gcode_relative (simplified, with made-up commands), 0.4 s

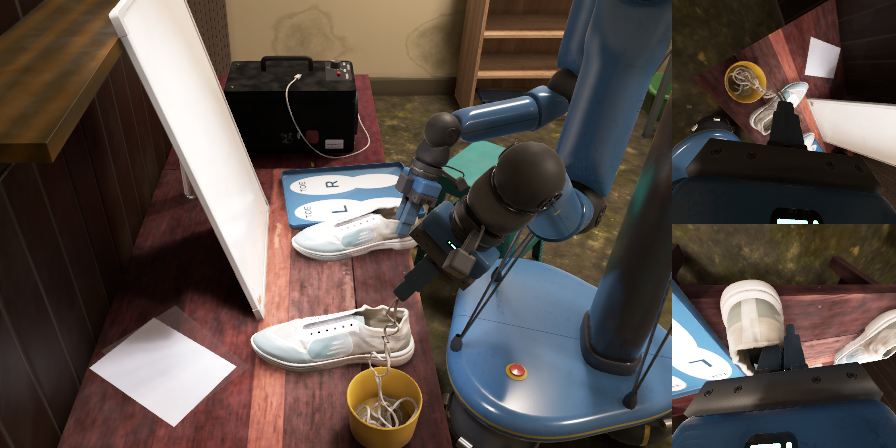R 383 72 57, 24 39 -89, -58 79 19, 9. L 306 512 292, 53 6 -84, 81 -33 49, 0. Base. Camera 239 1090 825, 22 -77 -60, -96 -28 1

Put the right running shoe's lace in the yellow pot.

T1 G91 G1 X0.0 Y0.0 Z0.0 A0.0 B0.0 C0.0 S0.0
T2 G91 G1 X7.3 Y-1.6 Z-62.3 A-2.0 B14.7 C2.9 S0.3
